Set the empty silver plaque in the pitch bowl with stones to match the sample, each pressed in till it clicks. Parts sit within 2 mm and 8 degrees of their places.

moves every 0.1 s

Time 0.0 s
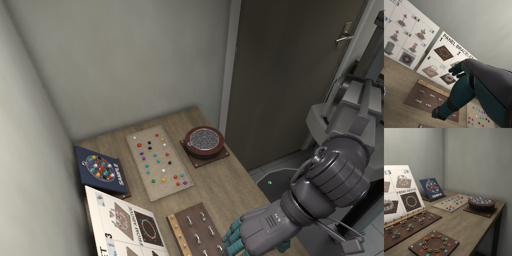C545 R531643295500600501404500471093t515490622i521603619m504605623r487605619l472601598e570600326

R499500501
Rm500499500
Ri498500500m500485501r500493502l500498501
Ri496500500m500461494r500464501l501481507
Ri495500500m501442477r501442485l504457503
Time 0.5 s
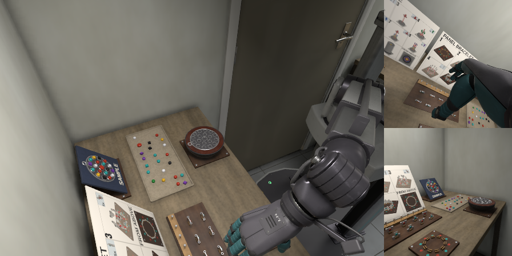C545 R531643295500600501404500471086t515490622i518603619m504577621r487583623l472590603e570600326

Rm502449466r503439464l509440482
Rm502471471r504462462l509452467
Rm501490484r503484472
Rm501497493r501497491l502495487
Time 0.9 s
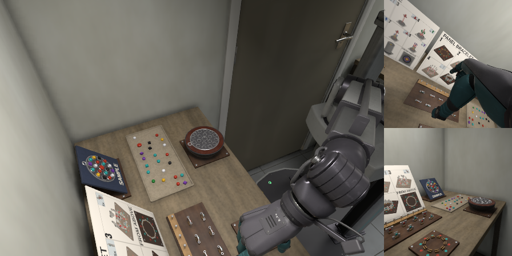C545 R531643295500600501404500471065t515490622i516603619m506537589r491532582l481534575e570600326

Rr500499497l501499498
Rr500499498l501499498 B495499500
Rr500499496 B483498500
Rr500500498 B473496500
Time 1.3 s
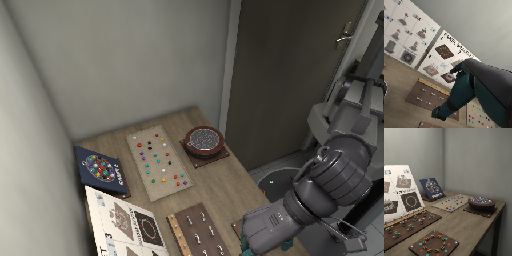C545 R533643296500600501404501471065t515490622i516603619m507536587r491531580l481533572e573600327

Rr500500498l501500498 B471496500
Rl501500499 B481497500
hold
hold
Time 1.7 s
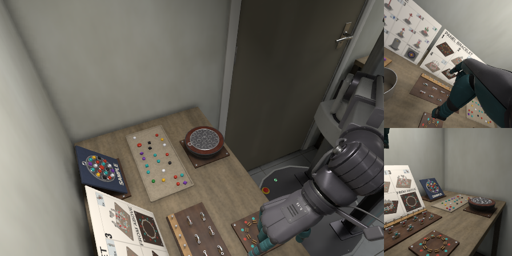C545 R541643300500600501404500471065t515490622i516603619m507536586r491531578l482532571e580600331

hold
hold
hold
hold
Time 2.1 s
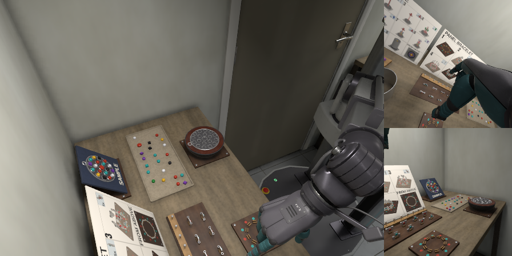C545 R542643300500600501404500471065t515490622i516603619m507536586r491531578l482532571e580600331

hold
R496498504t500502500i499498501
R493497509t500506500i499495501
R486497517500497500500t500509500i500492502
R480499525500494500500t500510500i500491502
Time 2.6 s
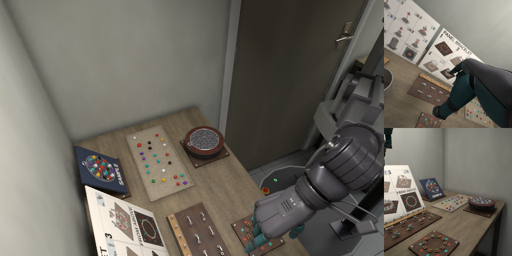C545 R539642303500600501405500469057t515496622i515598620m507536586r491531578l482532571e578599334

R473501534500493500500t500509499i500493502
R469504540500494500500t500511492i500492497
R466507543500494500500t500511487i500491491
R466509544500493500500t500509487i500490486
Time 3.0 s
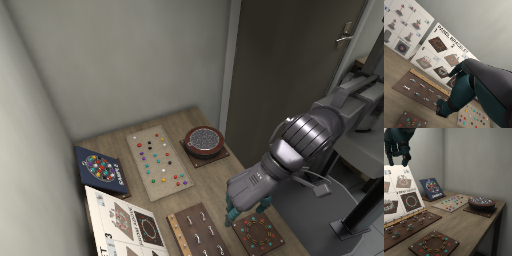C545 R526644319500600501408501460037t515510615i515587619m507536586r491531578l482532571e567601350

R466510544500493500500t501509491i501490487
R466511543500494500500t501509494i501490492
R466513543500494500500t502510496i502490496
R466515543500494500500t501510498i501491499
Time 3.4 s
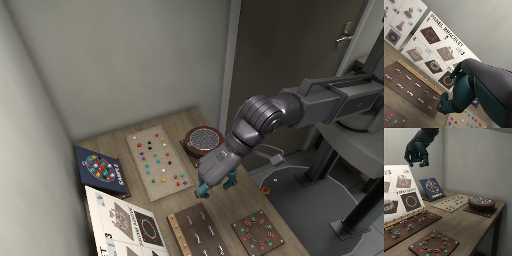C545 R512648337501600501413501451019t517521605i517574606m507536586r491531578l482532571e553605367

R467516543500493501500t501504499
R467518543500493501500t500503500i500495500
R468520542500494500500i500497500
R468521541500494500500t500502500
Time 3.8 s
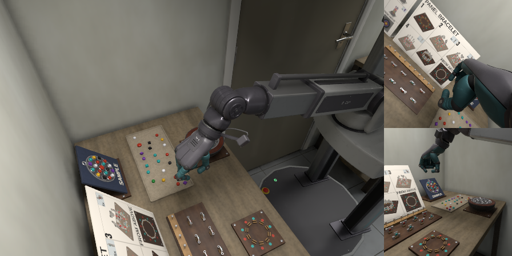C545 R500655352500600500418500443011t517526604i517568605m507536586r491531578l482532571e540612384

R469524540500494500500t500503500
R469526539500494500500t500502499i501495498m500500499r500500498l501500499
R471529537500494500500t500500499i500499500m500500501r500500499l501500500
R472532536500493501500t500501500m500500501
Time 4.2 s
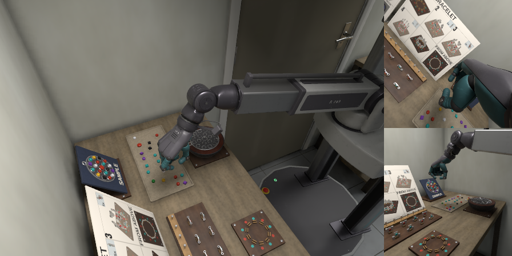C545 R485667371501600500424501435006t517529604i518564605m507536586r491531578l482532570e527621399

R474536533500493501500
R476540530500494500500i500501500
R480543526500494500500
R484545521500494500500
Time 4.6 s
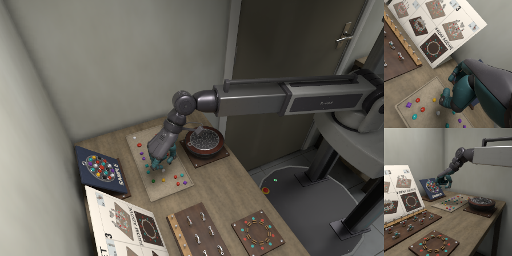C545 R475684383500600500431500427006t517530604i518566605m507536587r491531578l482532570e515635411

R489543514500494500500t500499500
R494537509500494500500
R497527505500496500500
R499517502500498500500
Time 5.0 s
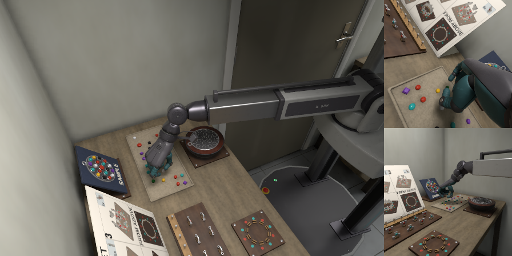C545 R472700388501600499437500422007t517529604i518566605m507536587r491531578l482532570e510649416

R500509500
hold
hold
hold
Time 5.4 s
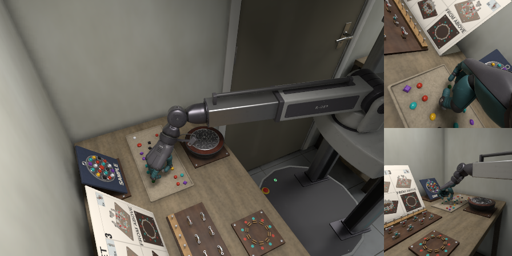C545 R472702388501600500438500422007t517529604i518566605m507536587r491531578l482532570e510651416

hold
R501497503
R503496507500499500500
R507496514500497500500
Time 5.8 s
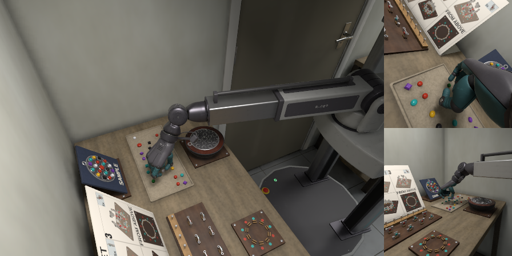C545 R472701389500600500438500421007t517529604i518566605m507536587r491531578l482532570e511650417

R511498519500496500500
R514500522500495500500
R513503522501495500500
R509505516
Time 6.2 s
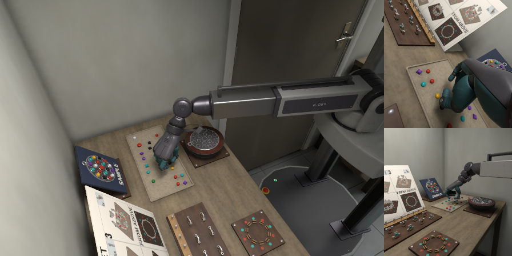C545 R478701398500600500444500417007t517529604i518566605m507536587r491531578l482532570e515650425

R505505509500498499500
R502503504
hold
hold
hold
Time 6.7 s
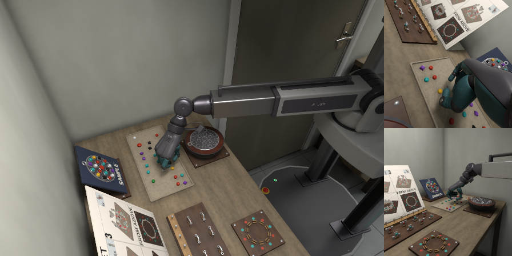C545 R479703400501600500445500416007t517529604i518566605m507536587r491531578l482532570e516651428

R501500502500495500500
R502501505500490500500
R501504505500489500500
R501506504500489500500
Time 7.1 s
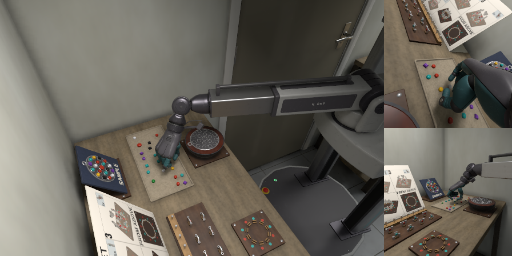C545 R480703401500600500455500411007t517529604i518566605m507536587r491531578l482532570e513652430

R500504502500493500500
R500502501
hold
hold
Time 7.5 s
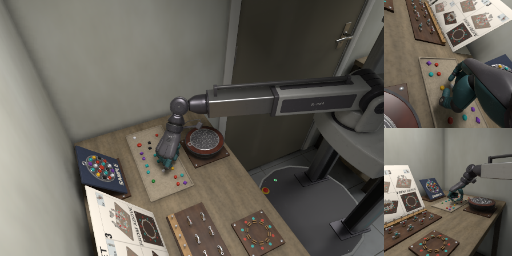C545 R480704402500600500461500408007t517529604i518566605m507536587r491531578l482532570e512653431

hold
R500508500
R501516500
R501516500
